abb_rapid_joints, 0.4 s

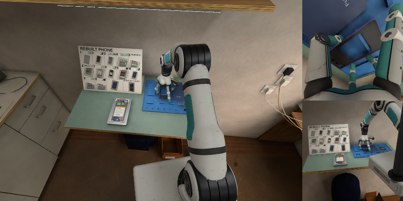R joints 4 54 78 0 47 -79, 696 -41 23, 0 0 -100, 26 97 0, 82, tips 0 -49 147, 107 -35 134, 29 40 146, -28 40 146, -103 -34 137. Torso joints 818. Base. Camera 17 174 817, 60 -10 -80, -17 -99 0
MoveAbsJ [3.7,54.3,78.1,-0.2,47.5,-78.6], vmax, fine, tool0;
g_MoveTo 81.8;
Set_thumb [0.0,-49.0,146.6];
Set_index [107.3,-35.0,134.2];
Set_middle [28.7,39.7,146.3];
Set_ring [-28.1,39.8,146.4];
Set_little [-103.3,-33.6,137.4];
Set_torso [818.3];
Set_base [0.0,0.0,0.0];

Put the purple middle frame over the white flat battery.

MoveAbsJ [3.7,53.1,78.4,-0.2,48.3,-78.6], vmax, fine, tool0;
g_MoveTo 67.3;
Set_thumb [0.0,-44.4,146.1];
Set_index [106.3,-35.0,135.2];
Set_middle [27.8,36.8,145.7];
Set_ring [-26.8,37.3,146.3];
Set_little [-106.8,-34.9,134.2];
Set_base [0.2,0.0,0.0];
